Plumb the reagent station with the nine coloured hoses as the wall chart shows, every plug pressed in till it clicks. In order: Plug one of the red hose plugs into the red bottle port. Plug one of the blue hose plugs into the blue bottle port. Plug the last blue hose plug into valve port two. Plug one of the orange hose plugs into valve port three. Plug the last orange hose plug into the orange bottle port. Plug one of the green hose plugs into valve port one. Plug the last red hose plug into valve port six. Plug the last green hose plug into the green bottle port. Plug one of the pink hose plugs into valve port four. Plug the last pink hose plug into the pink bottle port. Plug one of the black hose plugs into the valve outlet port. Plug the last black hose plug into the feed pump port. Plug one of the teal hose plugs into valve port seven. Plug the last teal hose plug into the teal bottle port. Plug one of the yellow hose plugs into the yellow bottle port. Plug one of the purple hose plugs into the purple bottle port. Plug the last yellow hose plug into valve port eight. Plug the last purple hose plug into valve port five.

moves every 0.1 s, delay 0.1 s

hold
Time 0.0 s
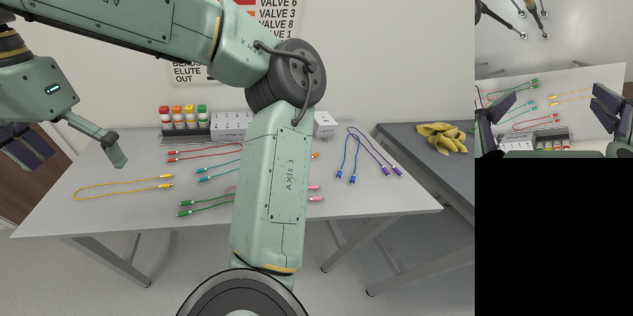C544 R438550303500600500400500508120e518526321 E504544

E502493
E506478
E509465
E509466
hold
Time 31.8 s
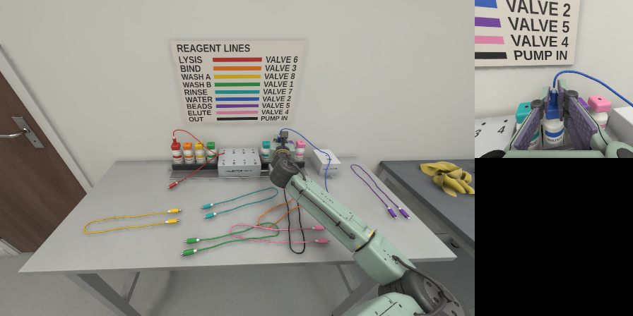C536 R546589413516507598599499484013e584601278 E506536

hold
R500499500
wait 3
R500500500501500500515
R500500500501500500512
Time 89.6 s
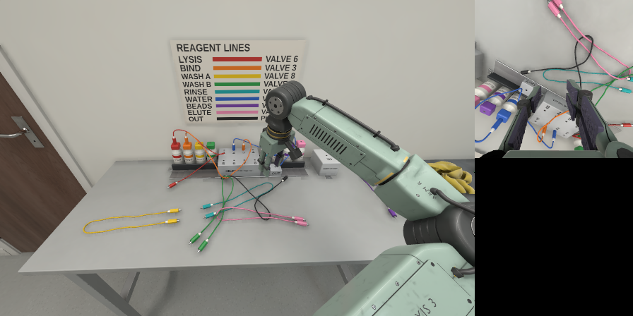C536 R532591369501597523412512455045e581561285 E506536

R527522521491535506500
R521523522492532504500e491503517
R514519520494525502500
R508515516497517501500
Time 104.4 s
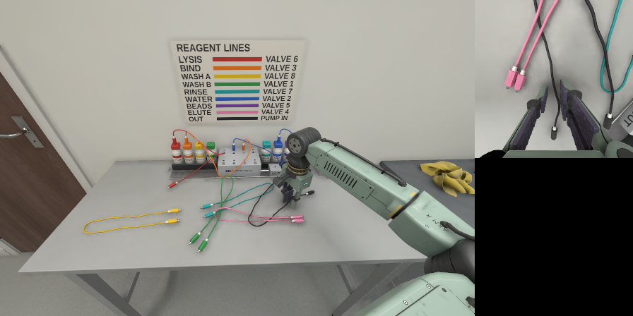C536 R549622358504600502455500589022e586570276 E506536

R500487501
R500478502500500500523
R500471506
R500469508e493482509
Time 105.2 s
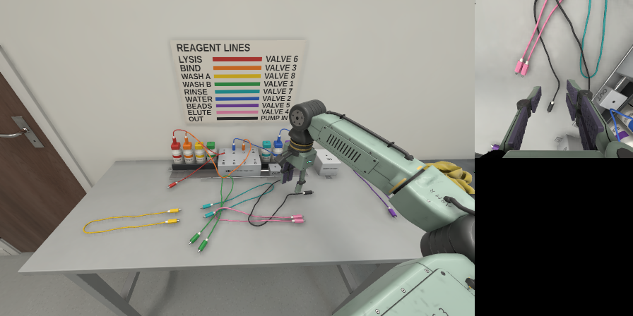C536 R549603362504600502455500589045e583561280 E506536

R500497501
hold
R500500500
hold
R500500500500500500485
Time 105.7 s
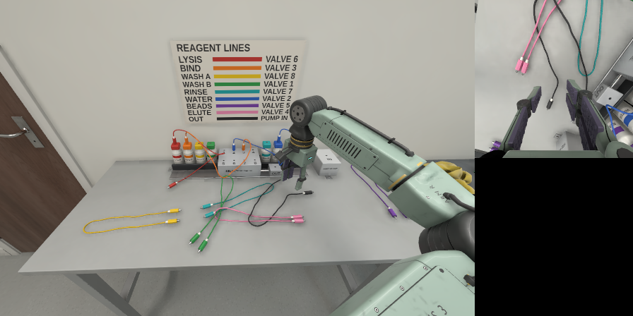C536 R549602363504600502455500589045e582560281 E506536

R500501501
R499501503500499500500
R497504509500498500500
R495507516501497500500
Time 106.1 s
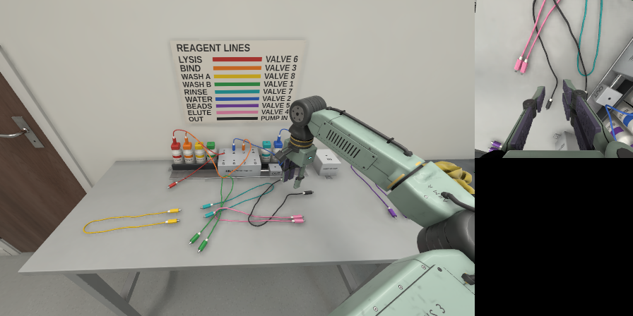C536 R549602364504600502454500589030e582560281 E506536

R492511524503496500500
R491512529503496500500
R490513531503495500500e490505520
R490513531504495500500
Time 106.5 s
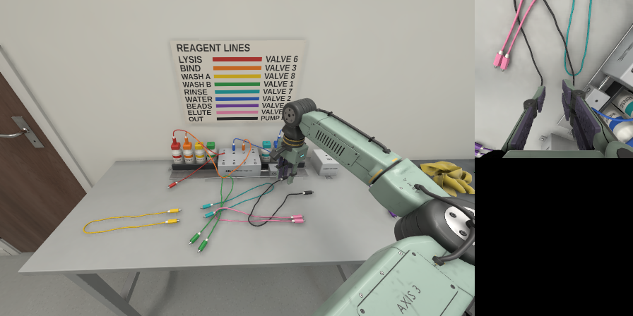C536 R546607374503600505449497586030e580563288 E506536

R492511526504496499500
R494509520503497500500
R496505513502498500500
R498502506
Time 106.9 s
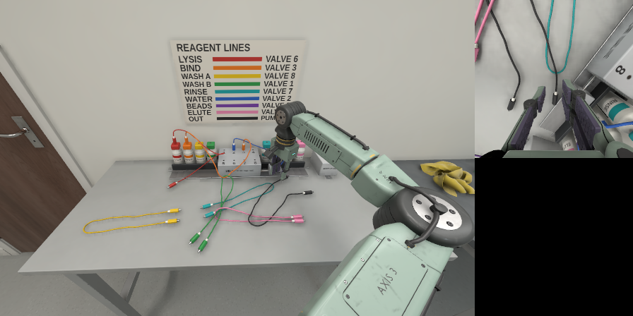C536 R543611384503600509445494583030e576565296 E506536

hold
R500500500
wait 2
R500502500500500500484
R501504501
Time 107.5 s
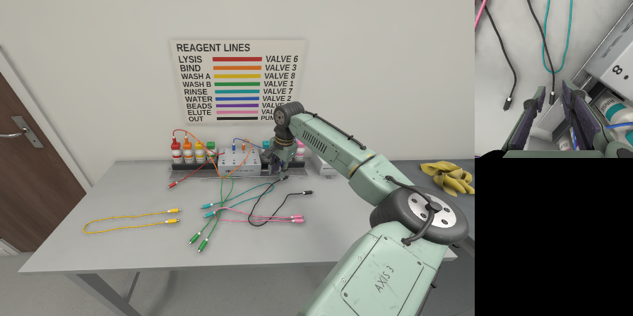C536 R542611385503599510444494583030e575565297 E506536

R502510502499501501500
R502515503498502501500
R501519503498502501500
R500519502e500507502
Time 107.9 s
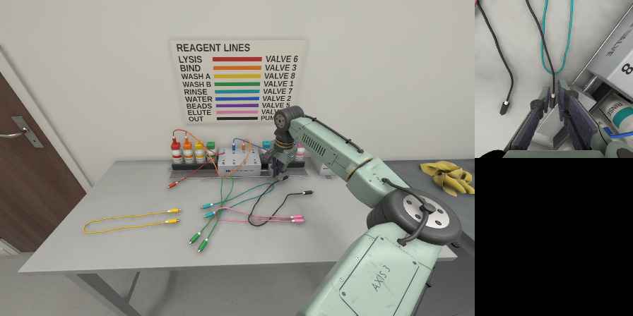C536 R543616386502600508446495584014e575567298 E506536

R500515501e501505500
R500511500e501502499
R500507500e501503499
hold
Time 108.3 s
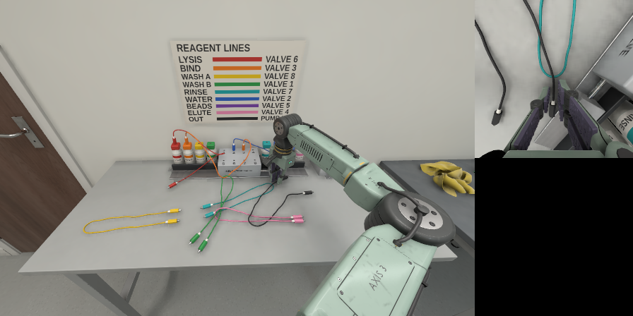C536 R543622386502600507446495584014e575570298 E506536

hold
hold
R500500500500500500486
hold
hold
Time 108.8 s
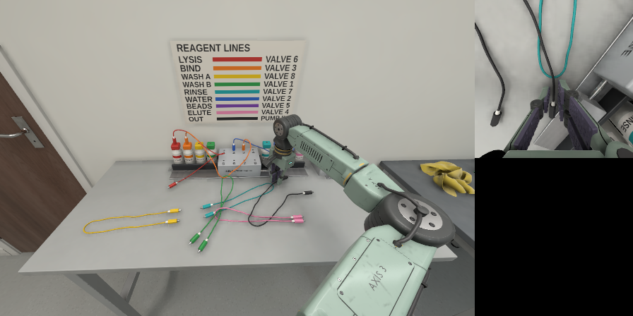C536 R543622386502600508446495584013e575571298 E506536

hold
hold
hold
R500499500
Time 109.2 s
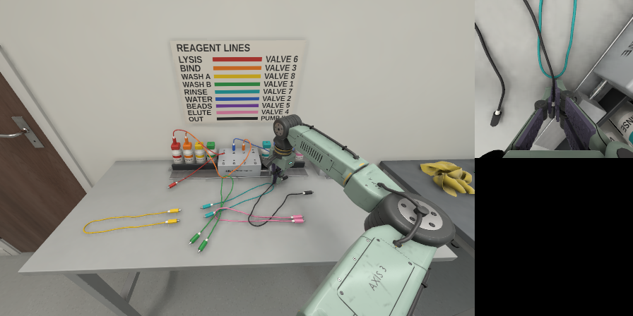C536 R543622386502600508446495584003e575571298 E506536

R500497499
R500491498
R500483496
R500476494
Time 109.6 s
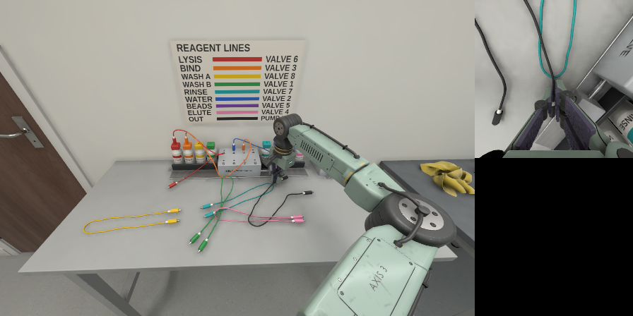C536 R543621386502600508446495584003e575570298 E506536

R501474493
R501479495
R500487497
R500495499
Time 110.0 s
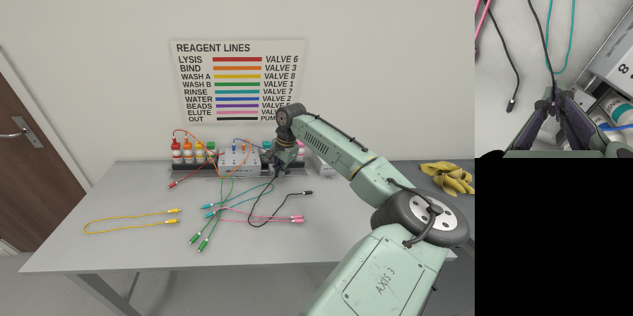C536 R543611383502600508446494584003e576566296 E506536

hold
hold
hold
R499499499
R500496498499501500500e499494499
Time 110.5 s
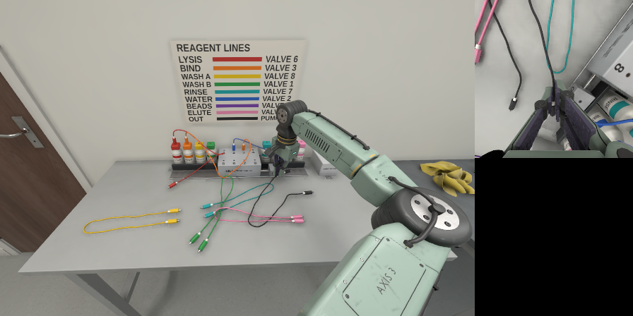C536 R543610383502600508446495584003e576565296 E506536

R500489495499502499500
R501481490499502498500
R501472484499503497500
R502467479499505496500
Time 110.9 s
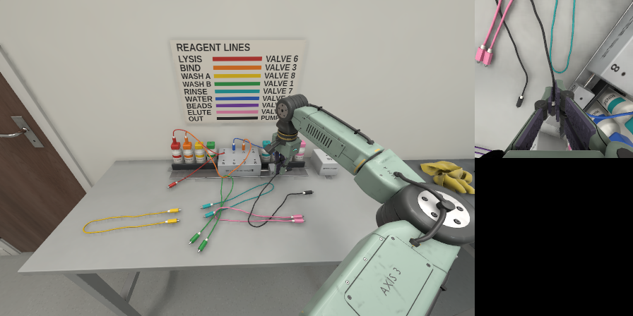C536 R543604380504600506448496585003e576562295 E506536

R505465473499507496500e503475483
R509467469499509496500e505476477
R514470464499510497500e508480471
R517473460500512497500e510483466
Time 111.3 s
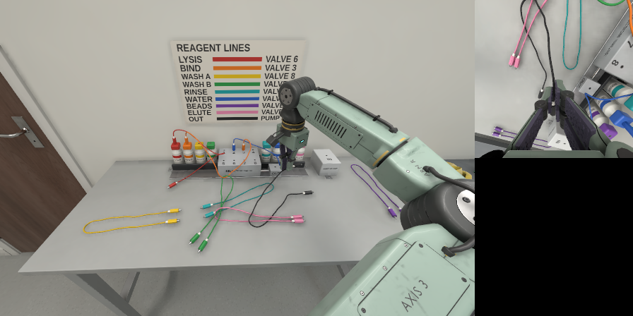C536 R546590369510599505458500591003e577553288 E506536

R519478459500513498500e511486463
R520482458500513499500e510488461
R523489458499514499500
R526496457499515499500
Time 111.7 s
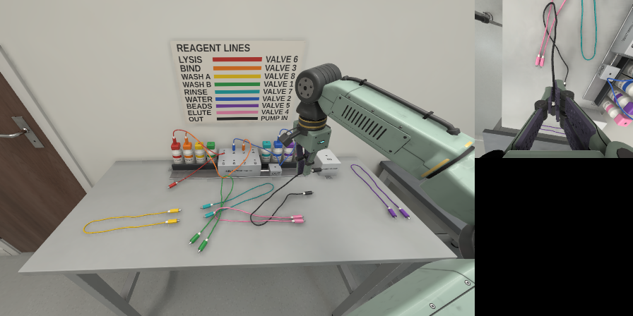C536 R553582352514599504474499597003e581547273 E506536

R529502458499515500500
R529506460499515501500
R529511465499513501500
R528516471499510501500e502501461
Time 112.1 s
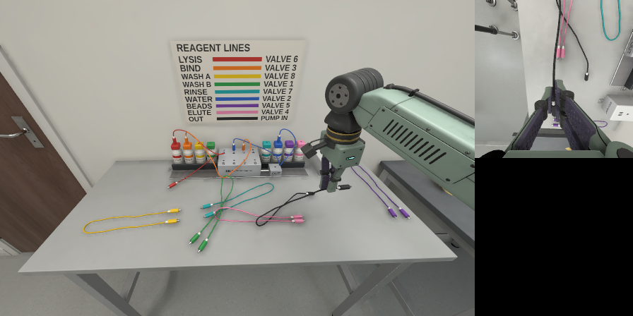C536 R564583334514599501495500600003e585548255 E506536

R527522479500507501500e499497465
R527526484500505501500e501504471
R527530487500504502500e504515477
R527531488500503502500
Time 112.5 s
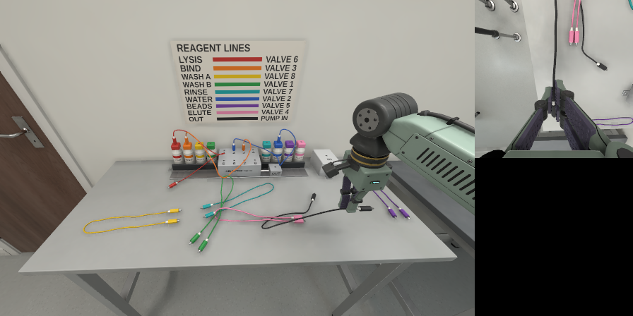C536 R576592325513599499505500600003e586550241 E506536

R525531490500502502500
R523530492
R519528495500499502500
R515527499500497502500
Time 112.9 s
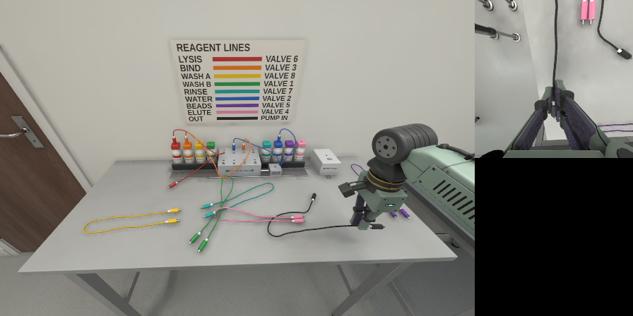C536 R586605321510600499507501600003e588558234 E506536

R511526502500495503500e503515497
R508525503500494503500
R507523503500495502500
R505519503501495502500
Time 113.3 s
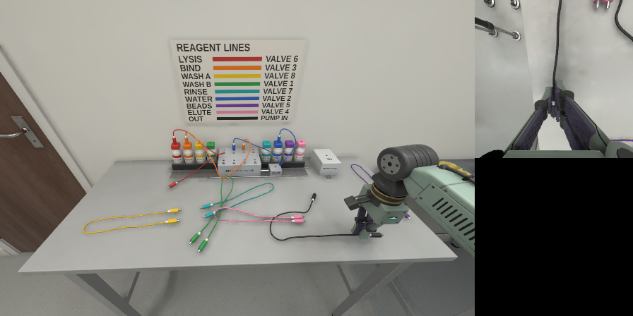C536 R590615322505600499500501600003e589565233 E506536

R503515502501496502500
R501510501500497501500
R500506501
hold
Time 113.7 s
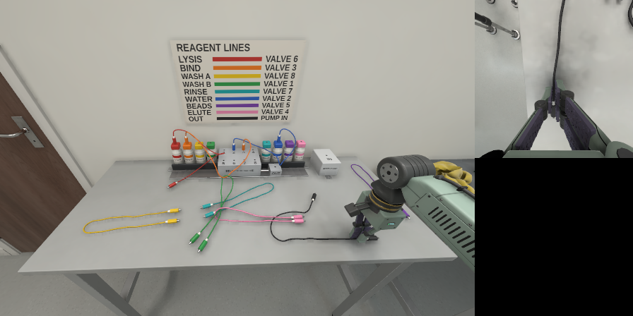C536 R591621323503600500495501600003e590570233 E506536

hold
R500500500
hold
hold
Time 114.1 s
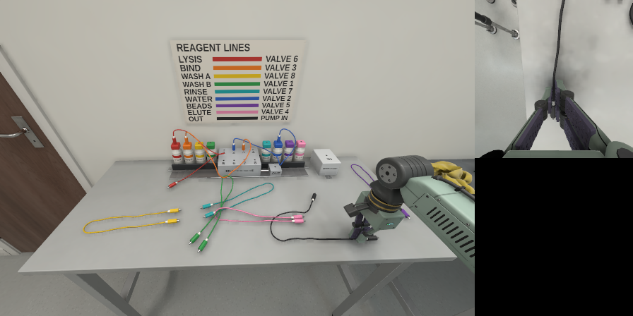C536 R591621323503600500495501600003e590570233 E506536

hold
R500500500500500500518
hold
hold
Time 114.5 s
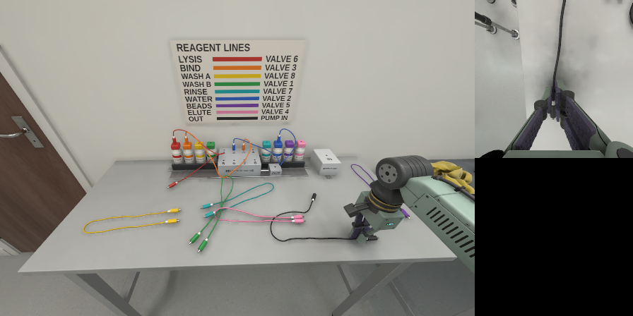C536 R591621323503600500495501600006e590570233 E506536

hold
hold
hold
hold
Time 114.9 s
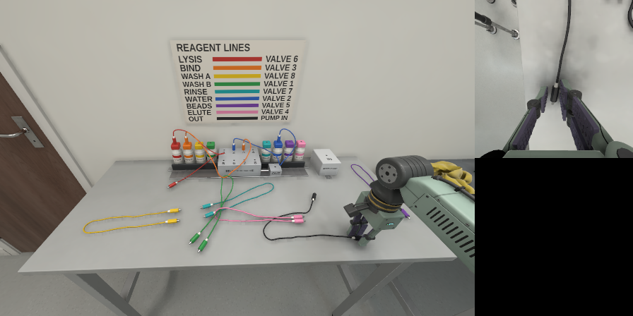C536 R591621323503600500495501600022e590570233 E506536

hold
R500499500
R499496500
R498491500
R496485501
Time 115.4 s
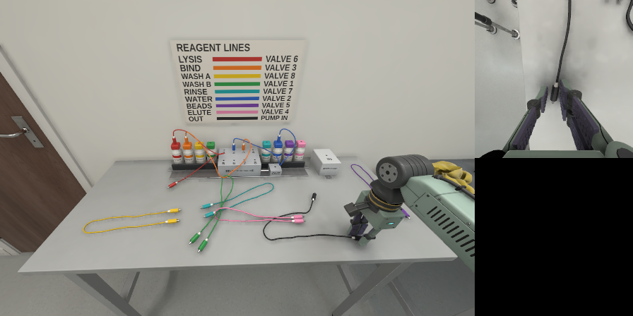C536 R591620323503600500495501600022e590570233 E506536

R492480503500500501504e499488504
R486475505e498483507
R480474507500500500500
R473477510
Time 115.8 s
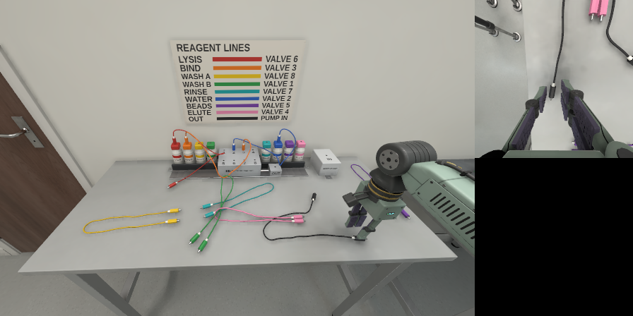C536 R587612324503600500495500600026e589565235 E506536

R468481513
R464489515500501500500
R462495516e499491522
R460499517500501501500e498490525
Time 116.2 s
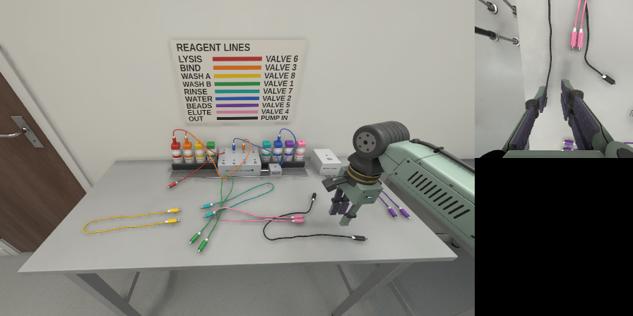C536 R573605330503600500496500600026e589560242 E506536

R459501518500501501500
R460503517500501501500
R462504517501502500500
R464506515
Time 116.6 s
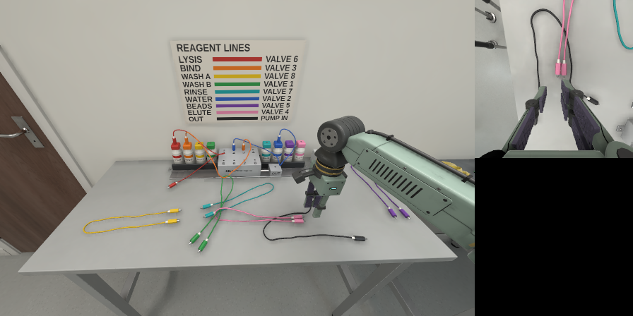C536 R557606337503600500497500600026e588557253 E506536

R466508513e496498524
R473510510500500501500e496499520
R479509508
R486507504
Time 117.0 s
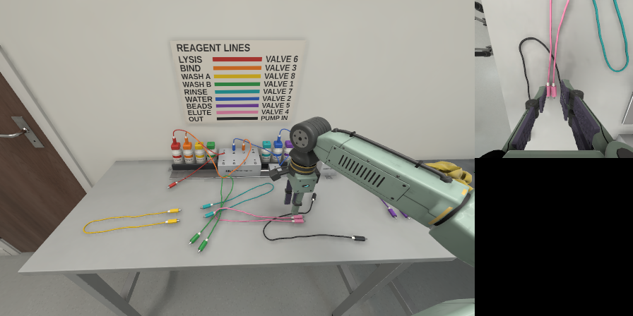C536 R544609343503600500499500600026e587556264 E506536

R491505502
R496503501
hold
hold
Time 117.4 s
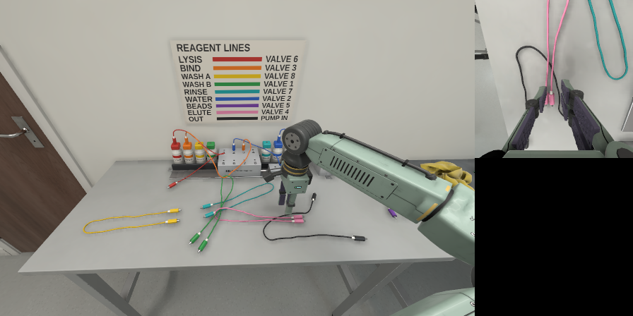C536 R541611344503600500498500600026e586557267 E506536

R500500500500500500484
R500502500500501500500
R500505499500501501500
R501511497500502502500
R502516496500503502500
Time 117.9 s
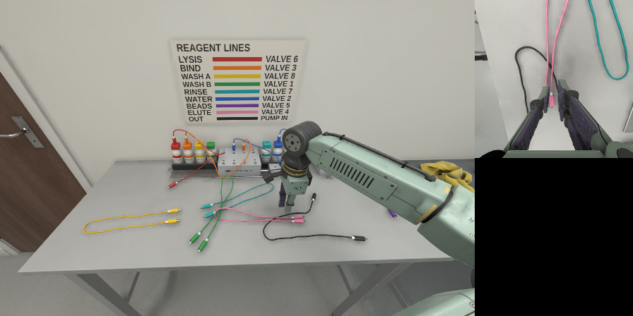C536 R541612344502600500500500600011e586557267 E506536

R501517497
R500516499500501501500
R500513500
R500510499
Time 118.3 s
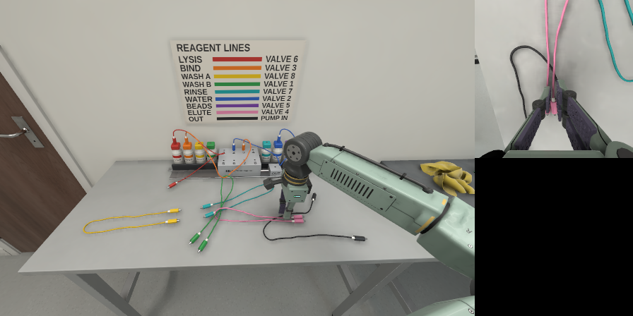C536 R541619343500600500502500600009e588562265 E506536

R500506500e500499499
R500504500
hold
hold
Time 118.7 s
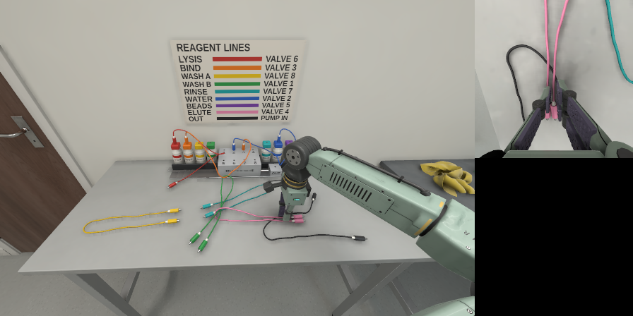C536 R541621343500600500502500600009e588562265 E506536

R500500500500500500491
hold
hold
hold
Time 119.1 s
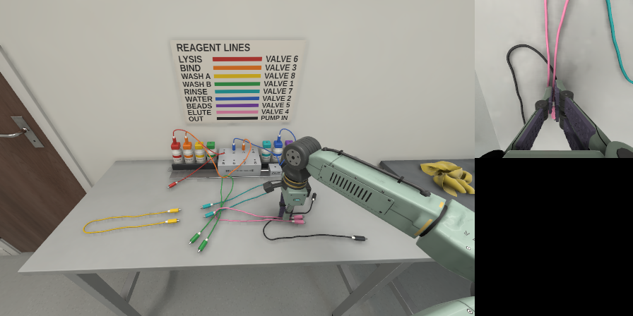C536 R541621342500600500502500600000e588562265 E506536

hold
R500498500
R500494501
R500486502
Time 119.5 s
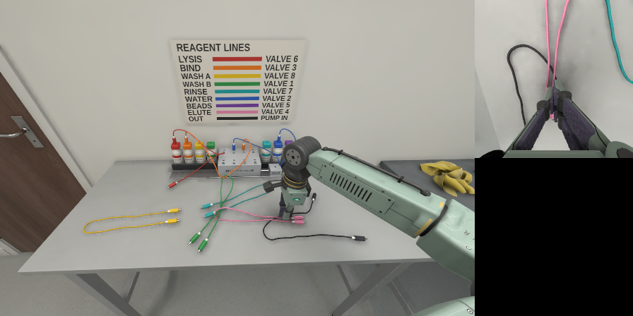C536 R541621342500600500502500600000e588562265 E506536

R500479502
R500476502
R500477502
R500483502
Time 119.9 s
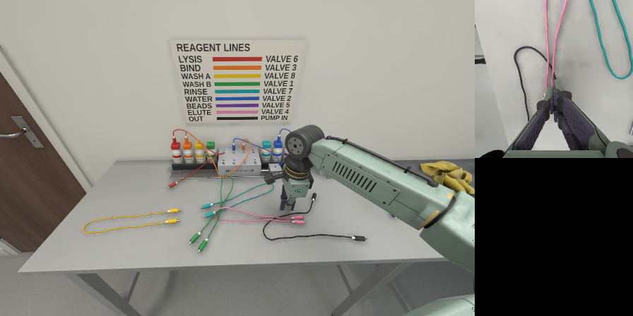C536 R541613343500600500502500600000e587559266 E506536

R500490501
hold
hold
hold
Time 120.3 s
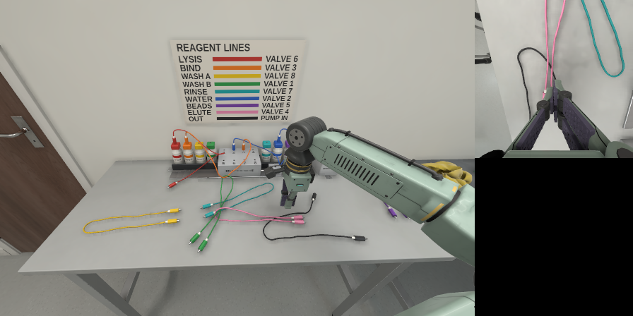C536 R541609344500600500502500600000e586557266 E506536

R494501501500500500527
R486503502
R472505504500499500500e494495517
R461507505500498500500e491494525
R455508505500498500500e488495531
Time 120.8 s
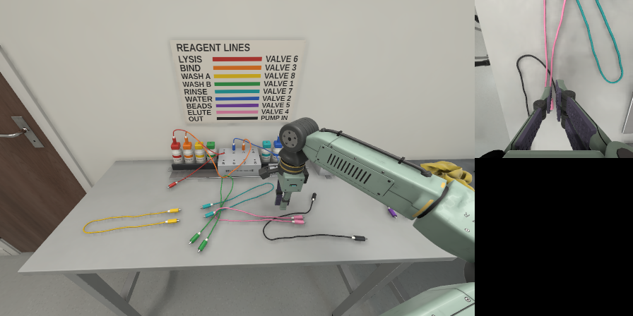C536 R535610345500600500502500600011e585556270 E506536

R455509506500498500500e487498533
R460512505e487500530
R468514505500499500500e490502524
R478517503
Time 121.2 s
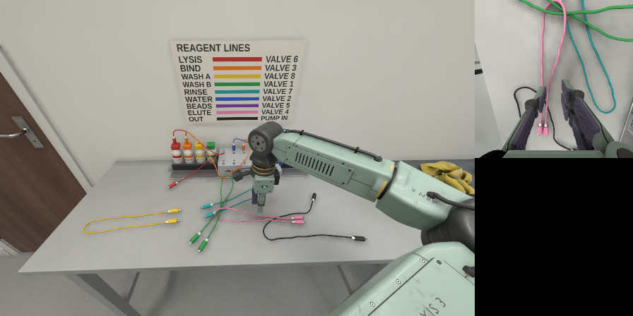C536 R517614347501600500499500600027e580555283 E506536

R487518502
R495516501
R499511500500500501493
R505506500
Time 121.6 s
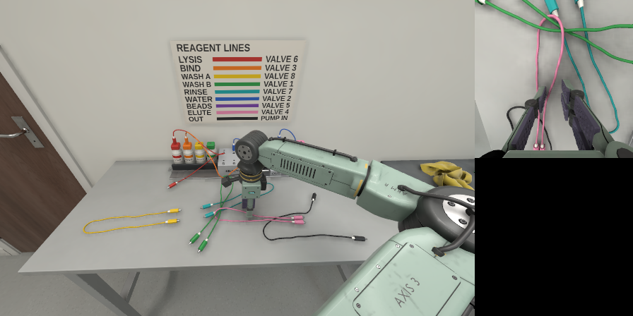C536 R511621348501600500499500600027e578558289 E506536

R511502500
R516500500
R518499499
R519500499
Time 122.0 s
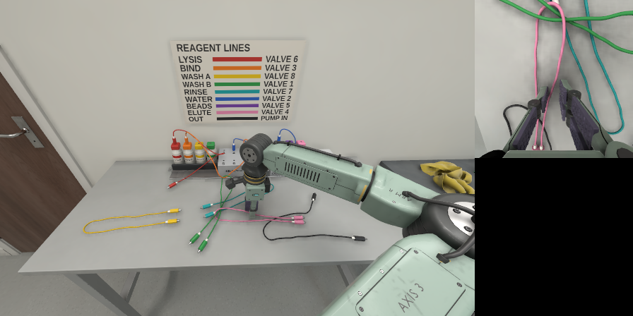C536 R515623348500600500499500600020e580560286 E506536

R519500500500500499493e506499487
R520500501e505498488
R520500501e505499488
R519500501500500500500
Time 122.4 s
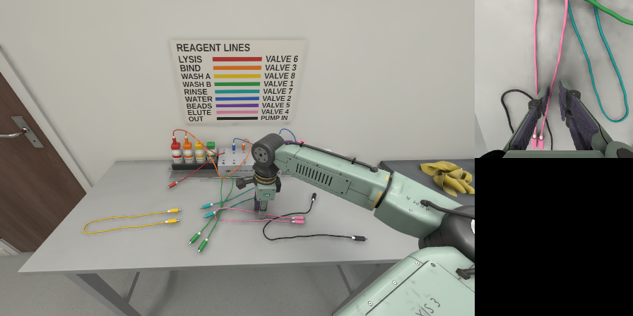C536 R523623348500600500499500600016e583560281 E506536

R519500501
R517500501
R514501501
R508501501
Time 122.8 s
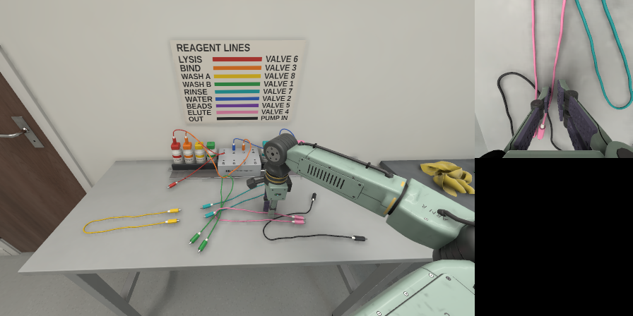C536 R530623348500600500499500600013e584561276 E506536

hold
hold
R500500500500500500487
hold
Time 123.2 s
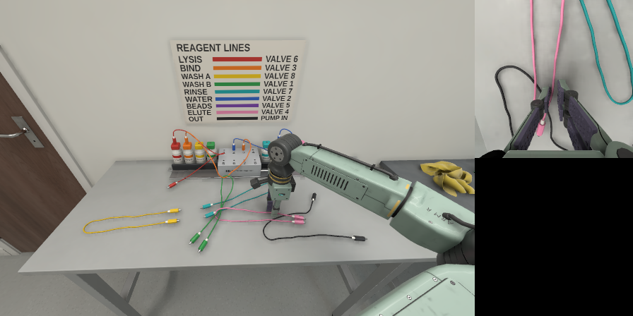C536 R532623349500600500499500600013e585561275 E506536

hold
hold
hold
hold
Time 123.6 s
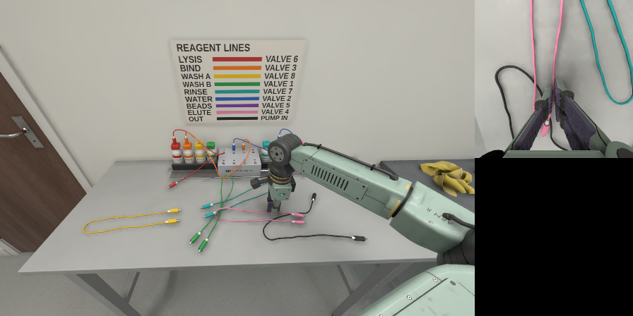C536 R532623349500600500499500600003e585561275 E506536

hold
R500499500
R500496501
R500490501
R500483501
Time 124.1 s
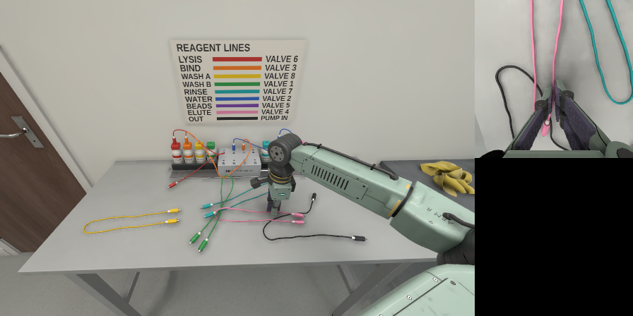C536 R532622349500600500499500600003e585561275 E506536

R500478502
R499477502e496487501
R499477502e496486500
R500480501
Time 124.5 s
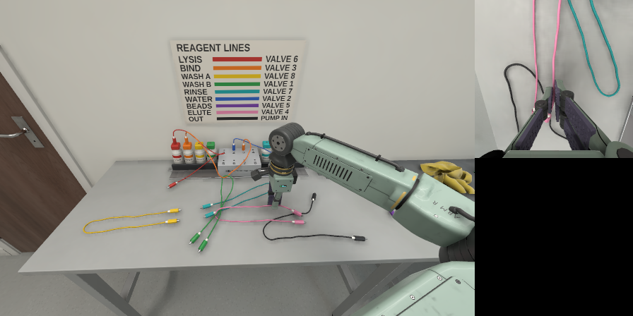C536 R532614349500600500499500600003e584557275 E506536

R500486501
R500493501
hold
hold
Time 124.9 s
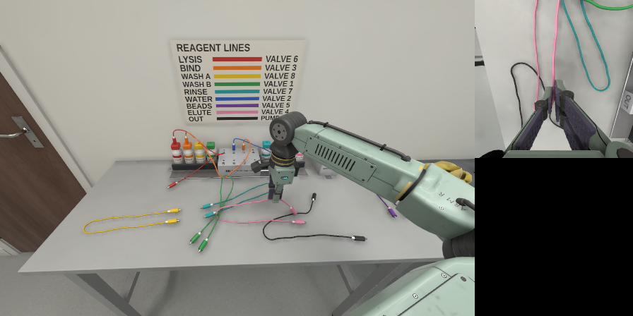C536 R532608350500600500499500600003e583554276 E506536

hold
R500499500
R499497500501499499500
R497492500501498497500
R495485501501497495500
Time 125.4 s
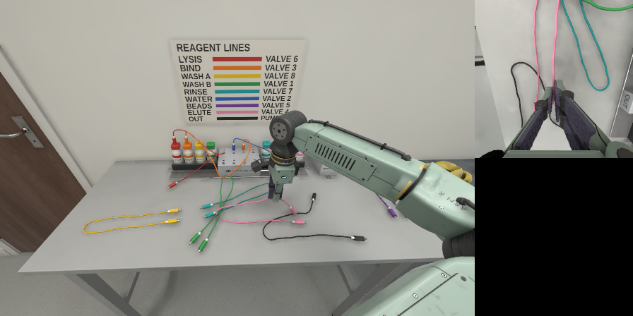C536 R532607350501600500498500600003e583554276 E506536

R491477501501495493500
R487471502501492491500
R480470503502485490500e482474515
R474470505503478490500e481476516
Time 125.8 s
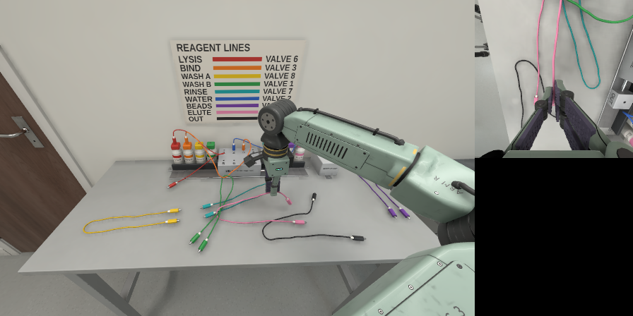C536 R529599350510599502491499600003e579547279 E506536

R468471506503471491500e482483518
R465473507503466493500e483489519
R462475507503463494500e485493518
R462478506504462494500e487496517
